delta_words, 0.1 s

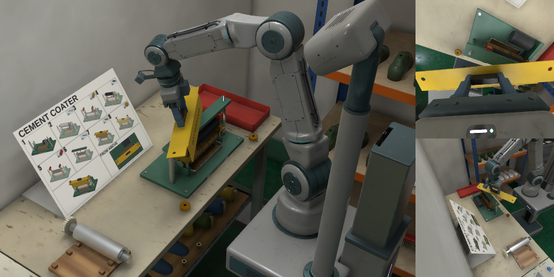R -71 955 1312, 24 97 -1, 10 -2 99, 59. Base. Camera 1208, 0 62 78, 100 -1 0

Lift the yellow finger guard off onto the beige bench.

R left 28 down 4 near 46 ccw 15 tipright 7 close 9 B500500500
